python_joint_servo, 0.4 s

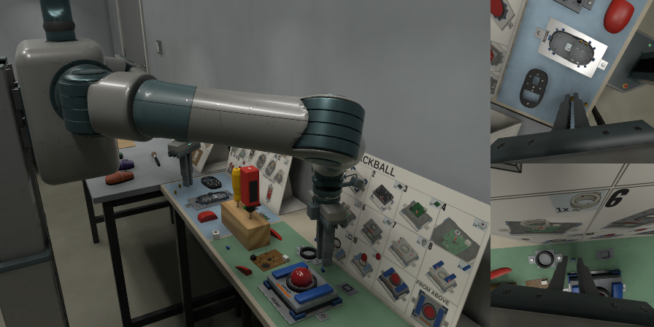R joints 88 49 -119 104 81 -61 71, 561 -311 38, 0 0 -100, -23 -97 0, 23. L joints 75 63 -107 129 -116 71 15, 416 322 40, 1 0 -100, -83 -55 0, 8. Torso joints 774. Base. Camera -13 -1050 656, 41 84 -36, 89 -45 -3
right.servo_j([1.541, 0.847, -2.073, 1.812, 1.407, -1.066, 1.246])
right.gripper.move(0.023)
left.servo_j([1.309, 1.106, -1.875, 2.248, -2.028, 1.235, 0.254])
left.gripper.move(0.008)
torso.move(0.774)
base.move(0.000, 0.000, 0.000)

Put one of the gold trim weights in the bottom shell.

right.servo_j([1.540, 0.847, -2.073, 1.811, 1.407, -1.066, 1.246])
left.servo_j([1.289, 0.968, -1.775, 2.291, -1.993, 1.358, 0.968])
left.gripper.move(0.006)
